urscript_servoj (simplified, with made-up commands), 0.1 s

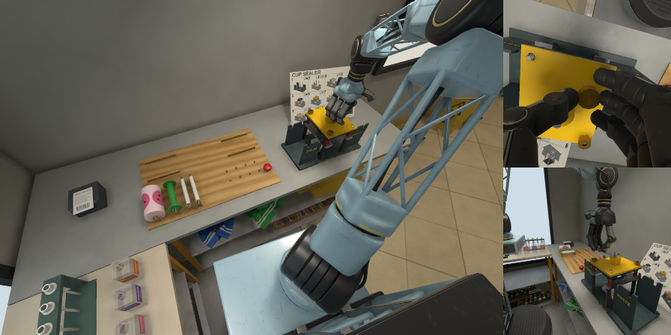R joints 60 32 28 97 -18 57 -131, 579 -429 284, -2 2 -100, -27 96 2, 23, tips 0 -22 174, 30 16 176, 0 25 178, -30 16 176. Torso joints 546. Base. Head -19 53. Camera 10 178 889, 57 -20 -80, -33 -94 0
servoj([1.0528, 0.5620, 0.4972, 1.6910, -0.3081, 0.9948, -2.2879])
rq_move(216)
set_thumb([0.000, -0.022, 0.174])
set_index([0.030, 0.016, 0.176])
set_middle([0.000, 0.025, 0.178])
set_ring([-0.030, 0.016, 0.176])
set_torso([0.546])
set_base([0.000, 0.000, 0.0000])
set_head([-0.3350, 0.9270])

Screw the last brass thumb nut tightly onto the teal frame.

servoj([1.1118, 0.6137, 0.5448, 1.5877, -0.3437, 1.0609, -2.5431])
rq_move(241)
set_thumb([0.000, -0.016, 0.172])
set_middle([0.000, 0.013, 0.174])
